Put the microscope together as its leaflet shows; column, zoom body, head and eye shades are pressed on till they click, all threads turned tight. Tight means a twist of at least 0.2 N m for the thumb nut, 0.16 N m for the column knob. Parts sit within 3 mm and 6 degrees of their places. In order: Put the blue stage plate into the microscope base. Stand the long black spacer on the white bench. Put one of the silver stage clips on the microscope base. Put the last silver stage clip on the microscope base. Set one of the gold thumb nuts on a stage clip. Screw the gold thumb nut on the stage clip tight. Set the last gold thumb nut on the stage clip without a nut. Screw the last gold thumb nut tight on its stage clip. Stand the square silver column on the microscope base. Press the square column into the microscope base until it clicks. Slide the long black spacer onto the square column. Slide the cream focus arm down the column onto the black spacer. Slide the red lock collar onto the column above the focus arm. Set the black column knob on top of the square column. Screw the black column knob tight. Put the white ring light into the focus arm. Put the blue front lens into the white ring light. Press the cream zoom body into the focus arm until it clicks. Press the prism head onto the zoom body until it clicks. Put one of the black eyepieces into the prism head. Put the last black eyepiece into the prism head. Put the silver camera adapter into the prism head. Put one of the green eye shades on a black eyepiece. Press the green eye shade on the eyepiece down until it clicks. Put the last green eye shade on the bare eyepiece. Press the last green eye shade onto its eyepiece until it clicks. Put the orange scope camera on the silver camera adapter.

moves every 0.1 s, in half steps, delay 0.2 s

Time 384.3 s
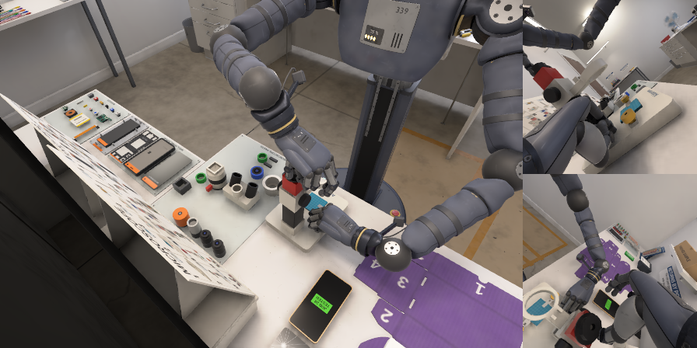C549 R515627352499600499581500441062t511502624i524579626m506580626r490541565l478539559e474594440 L524683363449577538552563443000t521456580i517453624m506456574r490460566l478461560e626635362

R481506521t521515498
R483508534t518511498 L504532505
R490508550t516505499
R495510560t516498500
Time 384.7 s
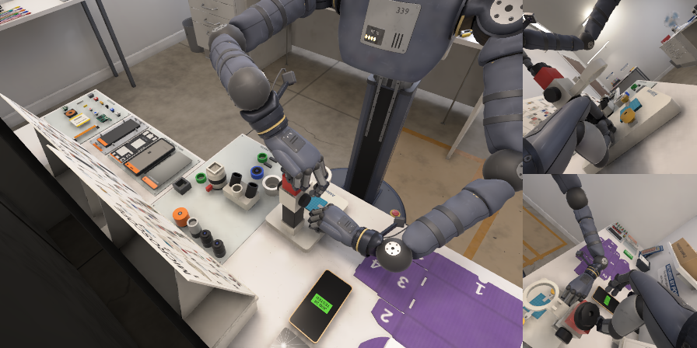C549 R511627353500600499581500441045t520519623i524579626m506580626r490541565l478539559e473594441 L525683363449577538552563443000t521456580i517451625m506456574r490460566l478461560e626635363

R500510548t519490501
R502508536t524485502
Rt525484501 L504530505496500495500
Rt501494500 Li504517492
